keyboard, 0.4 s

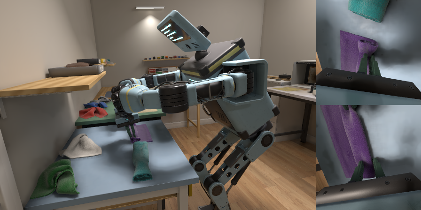R -188 377 1007, 20 96 -18, -97 17 -19, 28. L -148 377 859, 14 98 14, -97 17 -19, 8. Base. Camera 1162, -1 25 97, 100 5 0

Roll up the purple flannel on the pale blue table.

R> d1 f2 s1 x6 L> x4
